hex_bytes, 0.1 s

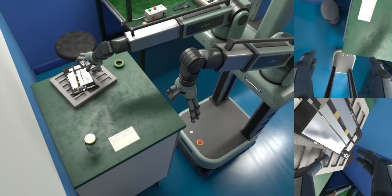R -301 926 891, -55 77 33, -77 -62 17, 68, tips 0 -45 146, 12 41 146, -12 41 147. L 149 770 535, 0 100 0, -64 0 77, 126, tips 0 75 145, 12 -74 147, -12 -74 147. Camera 997, 2 80 59, 100 -2 0

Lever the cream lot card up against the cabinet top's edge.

87F7B378381983F7B7A1680082C8008008008008008008007F571E7FF800800782000800800800800800800800800800
